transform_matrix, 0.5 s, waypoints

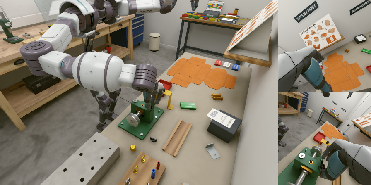R 701 -469 134, 0 0 -100, 16 99 0, 40, tips 22 28 153, 34 88 155, 9 88 155. L 660 164 461, 0 0 -100, -100 0 0, 119, tips 22 14 152, 30 -130 154, 6 -130 154. Base. Camera 875 -1007 656, -32 71 -63, 91 42 0
right matrix: -0.988 0.155 -0.002 0.701 0.155 0.988 0.002 -0.469 0.003 0.001 -1.000 0.134; gripper: 0.040; thumb: 0.022 0.028 0.153; index: 0.034 0.088 0.155; middle: 0.009 0.088 0.155
left matrix: 0.000 -1.000 0.000 0.660 -1.000 0.000 -0.004 0.164 0.004 0.000 -1.000 0.461; gripper: 0.119; thumb: 0.022 0.014 0.152; index: 0.030 -0.130 0.154; middle: 0.006 -0.130 0.154
base: 0.000 0.000 0.000

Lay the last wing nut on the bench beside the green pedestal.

right matrix: -0.988 0.155 0.000 0.695 0.155 0.988 -0.002 -0.479 -0.001 -0.002 -1.000 0.135; thumb: 0.021 0.027 0.154
left matrix: 0.000 -1.000 0.000 0.659 -1.000 0.000 -0.005 0.164 0.005 0.000 -1.000 0.462
